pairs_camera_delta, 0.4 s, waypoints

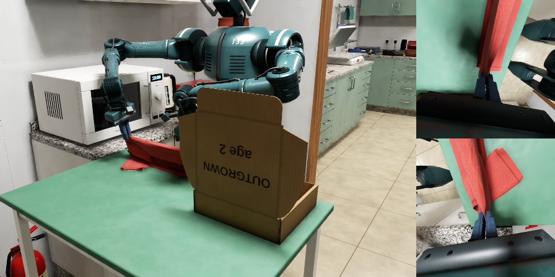R -314 -10 1394, 14 86 49, -57 47 -67, 4. L -43 51 1206, 14 87 47, 58 -46 67, 4. Base. Camera 528, 0 -95 -32

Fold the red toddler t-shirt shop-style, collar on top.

R: position x=-12 y=+24 z=-11 rotation rx=+1.7 ry=+0.4 rz=-1.2 grip=-2 | L: position x=-13 y=+24 z=-10 rotation rx=+0.8 ry=+0.3 rz=-0.8 grip=-2 | base forward=+0 left=+0 turn_left=+0.0
